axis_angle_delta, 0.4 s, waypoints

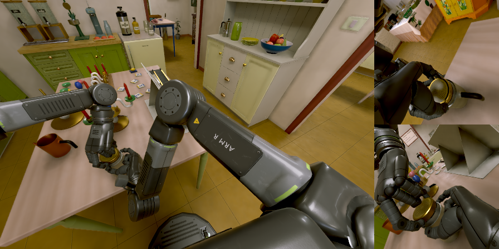R 390 170 89, 54 80 -24, 83 -56 0, 44, tips 15 6 124, 15 84 126, 6 45 63, -10 43 56, -22 42 50. L 394 188 120, -3 -3 -100, 92 -40 -2, 59, tips 15 -5 124, 24 -79 125, 6 -79 125, -10 -43 56, -22 -41 51. Base. Camera 83 -22 539, 66 -20 -72, -29 -96 1

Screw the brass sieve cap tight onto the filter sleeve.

right position: 0.0 0.0 0.0; gripper: 2.9; thumb: 0.2 2.3 -0.2; index: 0.2 -2.0 -0.2; middle: 0.0 -0.1 0.0; ring: 0.0 -0.1 0.0; little: 0.0 0.0 0.0
left position: 0.1 0.0 0.2; rotation: 0.06 0.00 1.00 7.9; gripper: 6.4; thumb: 0.0 0.3 0.0; index: 0.0 -0.4 0.0; middle: 0.0 -0.3 0.0; ring: 0.0 0.0 0.0; little: 0.1 0.0 0.1
base: 0.0 0.0 0.0
